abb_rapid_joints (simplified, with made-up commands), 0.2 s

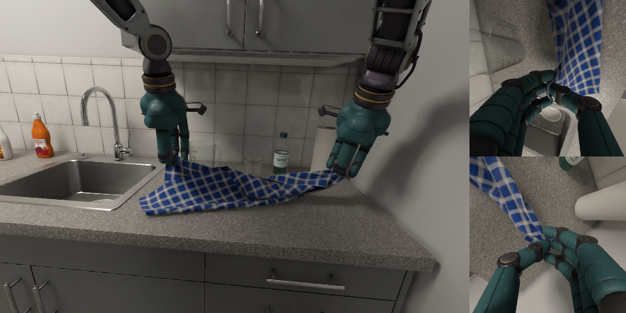R joints 24 49 -15 66 12 34 -10, 863 -657 1049, 41 -3 -91, 77 -53 36, 0, tips 0 -7 229, 37 1 230, 0 19 236, -37 0 230. L joints -22 59 -1 80 -43 37 58, 851 -92 1050, 32 1 -95, -94 -11 -32, 0, tips 0 15 231, 37 4 230, 0 -12 236, -37 2 230. Torso joints 238. Camera 183 -341 1271, 95 6 -29, 7 -100 4
T_ROB_R: MoveAbsJ [23.5,48.8,-15.4,66.4,11.8,33.8,-10.3], v10, fine, tool0;
T_ROB_R: g_MoveTo 0.0;
T_ROB_R: Set_thumb [0.0,-7.3,228.9];
T_ROB_R: Set_index [36.8,0.8,229.9];
T_ROB_R: Set_middle [0.0,19.3,236.4];
T_ROB_R: Set_ring [-36.8,0.2,229.6];
T_ROB_L: MoveAbsJ [-21.7,58.9,-0.8,80.3,-43.2,37.2,58.3], v10, fine, tool0;
T_ROB_L: g_MoveTo 0.0;
T_ROB_L: Set_thumb [0.0,15.1,230.7];
T_ROB_L: Set_index [36.8,4.5,230.1];
T_ROB_L: Set_middle [0.0,-11.6,236.3];
T_ROB_L: Set_ring [-36.8,1.6,230.0];
Set_torso [237.8];

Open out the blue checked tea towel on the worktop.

T_ROB_R: MoveAbsJ [25.5,46.7,-11.9,68.5,9.7,32.8,-19.6], v80, fine, tool0;
T_ROB_R: Set_thumb [0.0,6.4,222.0];
T_ROB_R: Set_index [36.9,1.1,230.0];
T_ROB_R: Set_middle [0.0,0.3,229.4];
T_ROB_R: Set_ring [-36.9,0.2,229.5];
T_ROB_L: MoveAbsJ [-23.5,56.9,-2.6,83.5,-45.4,34.7,59.5], v80, fine, tool0;
T_ROB_L: Set_thumb [0.0,-1.8,221.9];
T_ROB_L: Set_index [36.9,5.6,229.9];
T_ROB_L: Set_middle [0.0,4.6,229.7];
T_ROB_L: Set_ring [-36.9,1.0,229.9];
